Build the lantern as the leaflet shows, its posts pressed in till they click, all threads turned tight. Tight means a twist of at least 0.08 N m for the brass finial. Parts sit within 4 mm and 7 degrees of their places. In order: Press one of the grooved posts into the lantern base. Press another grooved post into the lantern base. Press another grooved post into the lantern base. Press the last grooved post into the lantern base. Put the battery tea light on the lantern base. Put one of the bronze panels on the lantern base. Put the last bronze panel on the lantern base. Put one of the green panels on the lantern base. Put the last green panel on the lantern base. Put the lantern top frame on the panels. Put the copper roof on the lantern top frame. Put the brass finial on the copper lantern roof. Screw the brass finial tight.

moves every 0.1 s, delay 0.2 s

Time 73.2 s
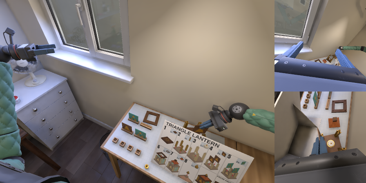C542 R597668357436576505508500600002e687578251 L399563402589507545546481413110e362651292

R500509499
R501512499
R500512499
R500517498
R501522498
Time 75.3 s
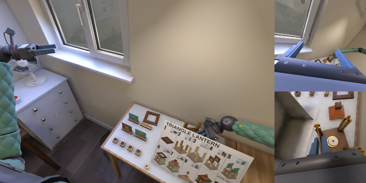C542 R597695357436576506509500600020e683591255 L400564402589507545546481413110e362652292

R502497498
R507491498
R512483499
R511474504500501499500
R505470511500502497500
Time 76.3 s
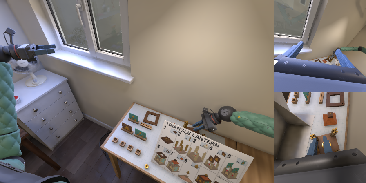C542 R589683369441581508514500599020e680584266 L399563402589507545546481413110e362651292

R453499522499505495500
R451498520499505495500
R451499517499505494500
R450499515499505494500
R448499513499505495510e465496546
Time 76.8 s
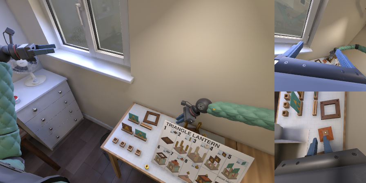C542 R567684379449586510522501598020e671583284 L400563401589507545546481413110e362651291

R447500509499505495500
R449499506499505495500
R449499501499505495500
R447499499498505494500
R446499497498505494500e456501537
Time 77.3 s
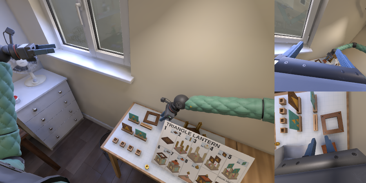C542 R538684385460591513531501595030e651580309 L400563401589507545546481413110e363651291

R448498495499504495500e456501534
R448498492499504495500e455503531
R450499490498505495500e455506528
R448499488498505495500e454507526
R449500486498504496500e453508524
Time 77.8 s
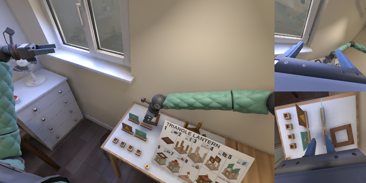C542 R510684383470595512539500592030e630580325 L400563401589507545546481413110e363651291

R451502485499504496500e452508522
R458506487499504496500
R469509491
R481511496499501499500
R493508498
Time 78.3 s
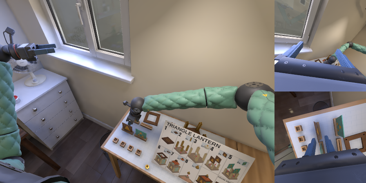C542 R487687377478597511545500589030e610584334 L401563401589507545546481413110e364651291

hold
R502498499501500500500
hold
hold
R499505499
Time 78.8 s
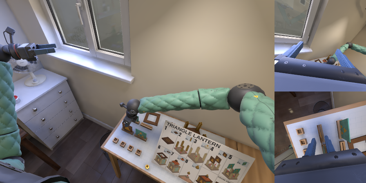C542 R485689377478597511546500589030e608586335 L401563401589507545546481413110e363651291

R497512500
R496516500500501499500
R497515501
R498512500
R499508499
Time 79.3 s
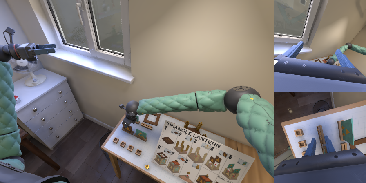C542 R483696377479597511546500589030e605590335 L401563401589507545546481413110e363651291

R499503499
R500500499
hold
R501499499500500500470
hold
hold
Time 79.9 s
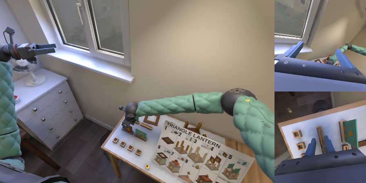C542 R483698377479597511546500589030e603592335 L401563401589507545546481413110e363651291

hold
hold
hold
R501488499
R502476499e500487504
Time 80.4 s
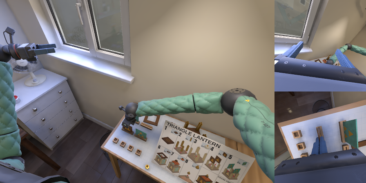C542 R483698377479597511546500589002e603592335 L401563401589507545546481413110e363651291

R505461501500503500500e506478504
R509453502500506500500e510475503
R517453506500511500500e515477500
R524463509500516500500e518483497
R527473512500519501500e518489495
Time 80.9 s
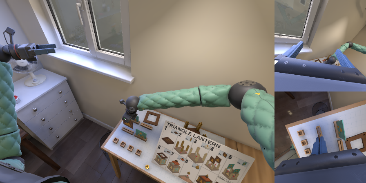C542 R487680379480597513554499584002e610580335 L401563401589507545546481413110e364651291

R528482512500519500500
R528489512500519500500
R529493511500519500500
R530495509500520500500
R531496507500520500500
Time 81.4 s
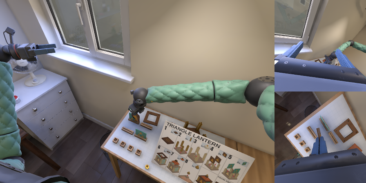C542 R499672385485597519577500564002e618576333 L401563401589507545546481413110e363651291

R530496505500519500500
R531496503500518500500e512501493
R531496501500519499500e512500493
R531496501500520500500e513501492
R530496500500519500500
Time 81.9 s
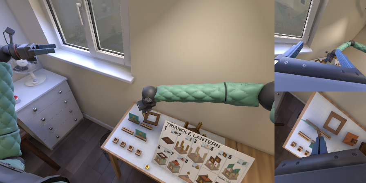C542 R517670389493597523596500529002e630576326 L401563401589507545546481413110e363651291

R531496499500519500500
R530496498500519500500
R530496498500519500500
R531496498500519499500
R530496497500519499500e511500492
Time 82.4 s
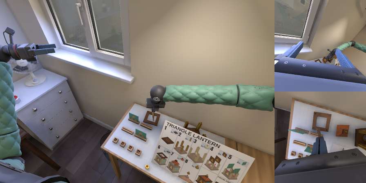C542 R532668389501597524600501495002e639577320 L400563401589507545546481413110e363651291

R529496496500519500500e510501492
R529496496500520500500e511502491
R529496496500520500500e510503491
R529496496500519500500
R530496495500519500500
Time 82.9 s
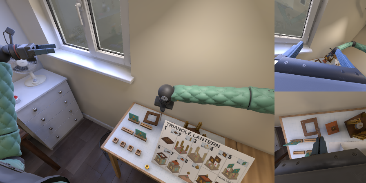C542 R546667388508597522593500464002e645576316 L400563401589507545546481413110e363651291

R530497494500519499500
R529496494500519499500
R529496495500519500500
R529496495500520500500e509502491
R530496494500520500500e509500491
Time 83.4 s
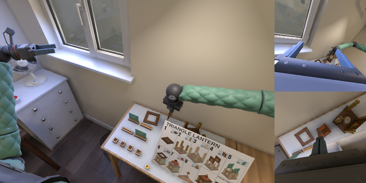C542 R562666386516597518573500431002e654578307 L400564401589507545546481413110e363651291

R529495494501519500500e509499491
R532496494501519500500
R531496493500519500500
R531496493500519500500
R532496492500520500500
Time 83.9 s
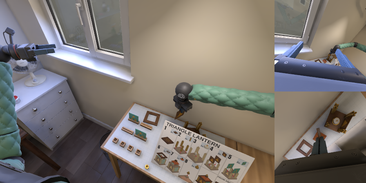C542 R578664384521597511545501411002e661577300 L400563401589507545546481413110e363651291

R533496492500520500500
R531497493500519500500
R531499493500519499500e507500491
R528503493500518500500
R526507493500517500500
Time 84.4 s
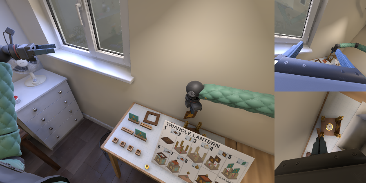C542 R592663381524597504514501401002e666578293 L400563401589507545546481413110e362651291

R518513494500512500500
R510515497500506500500
R504510498
hold
hold
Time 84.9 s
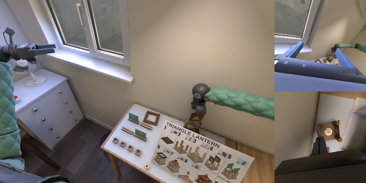C542 R602670379524597498492500400002e669581288 L400563402589507545546481413110e362651291

hold
R501499499500501500500
R501501499
R501505499
R500509499
R500511499
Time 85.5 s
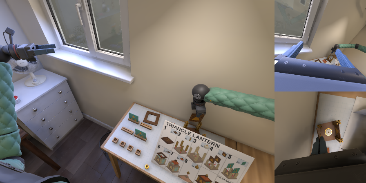C542 R602670379524597498492500400002e669581288 L400563401589507545546481413110e362651291

R500512499
R500517499
R500523498e491511508
R501528498
R501529499
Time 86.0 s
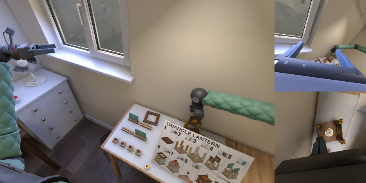C542 R602680379524597498492500400002e667585289 L400563401589507545546481413110e362651291

R501530499
R500527498
R500520499
R500511499
R500505499
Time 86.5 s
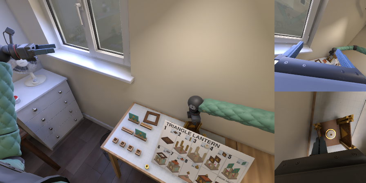C542 R602693379524597498492500400002e664592290 L400563401589507545546481413110e362651291

hold
hold
hold
R501500499500500500518
hold
hold
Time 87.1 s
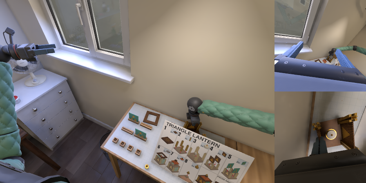C542 R602695379524597498492500400002e664593290 L400563402589507545546481413110e363651291

hold
R500496498
R498488498
R495479499500499500500e498491507
R488473501500495500500e496488511
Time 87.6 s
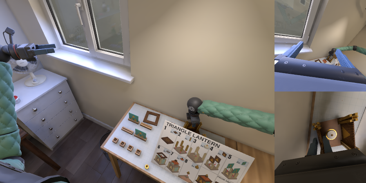C542 R601695379524597498492500400020e664593290 L400563401589507545546481413110e362651291

R481473503501489499500e494489513
R478481504501485499500e491493515
R476488504501482499500e489495516
R477495503501481498500
R477496504501481498500
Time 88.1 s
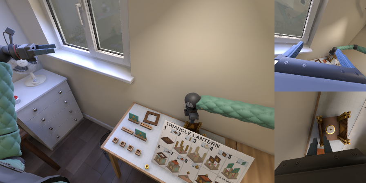C542 R593684381525597503508501400020e662587295 L400563402589507545546481413110e362651291

R478498504501481499500
R478499504501481499500
R477499504501481499500
R476499504501481499500e486498516
R477499504502482499500e487497515
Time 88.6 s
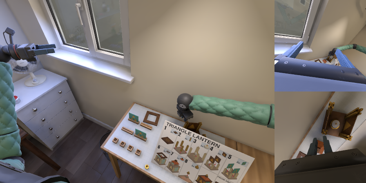C542 R581683383525596514542502409020e658586300 L400563401589507545546481413110e363651291

R477499504502482499500e487499514
R478499504502481499500e488499513
R478499503501481499500e488498513
R477499504501481499500e487499513
R477498504502482499500e487500512
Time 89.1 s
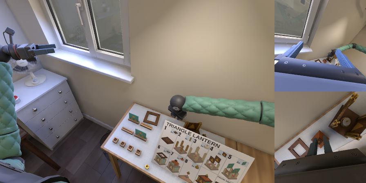C542 R569683386521595524570503429020e653583306 L400563401589507545546481413110e363651291

R477499504502482500500e488500511
R476499503502481500510e488498512
R478499503502481500500e488497512
R478499503502481500500
R477499503502481500500
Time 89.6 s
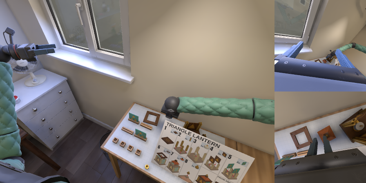C542 R556684389512594532590503457020e649582311 L400563401589507545546481413110e363651291

R476499503502481500500
R477498504501482499500
R477498503501482500500e485496513
R476499503502481500500e486496512
R477499502502481500500e487496511
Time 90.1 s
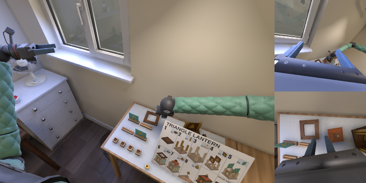C542 R545684391503593537599503486030e645581315 L400563401589507545546481413110e363651291

R476499502502481500500e485498512
R476498502502481501500e485496512
R477499502502481501500e485496512
R477498503502482501500e483495513
R476499502502482500500
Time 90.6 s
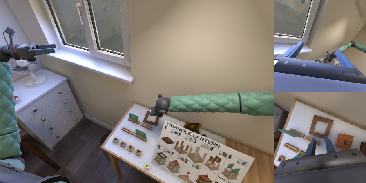C542 R532684393489592538598503521030e639578320 L400563401589507545546481413110e363651291

R476499502502481500500
R476499501502481501500
R476498502502481501500
R476498502502481501500e478491515
R476499501502481501500e476489516
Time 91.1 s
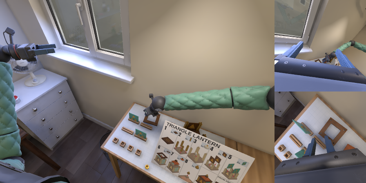C542 R518684395475590535583502555030e631574326 L400563401589507545546481413110e363651291

R476499501502482501500
R476500501501482501500
R475502502501482501500
R476504502502483501500
R481508501501487500500
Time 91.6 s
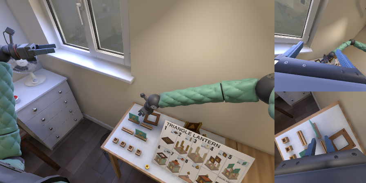C542 R505685397463589527560501580030e621569333 L400563401589507545546481413110e363651291

R486510501501492500500e479509508
R492506501
hold
hold
hold
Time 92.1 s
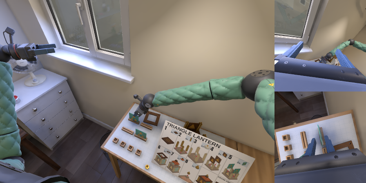C542 R498689398459589522546500589030e614571335 L401563401589507545546481413110e363651291

hold
R497506500500499500500
R494513501
R492518501
R493517502500500501500
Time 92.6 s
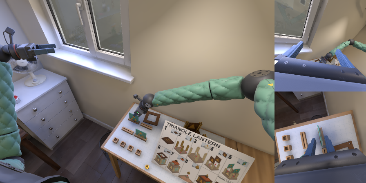C542 R497691398459588521546500589030e612573336 L401563401589507545546481413110e363651291

R494513501
R497507501
R498503499
hold
hold
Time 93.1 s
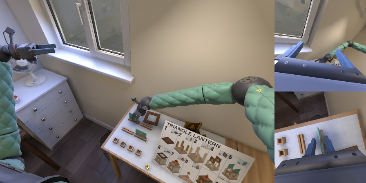C542 R494698400458588521545500589030e609579336 L401563401589507545546481413110e363651290

R501498499500500500470
hold
hold
hold
hold
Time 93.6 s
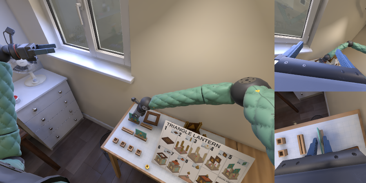C542 R493698400458588521545501589002e609579336 L401563401589507545546481413110e363651291

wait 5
R501498497
hold
R500498497500500500500
hold
hold
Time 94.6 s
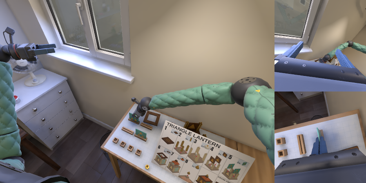C542 R494698400458588521546500589002e609579336 L401563401589507545546481413110e363651291

R500487498e497495502
R502475497
R511463497500502500500
R523459496500506500500
R537461495500510500500e530475490
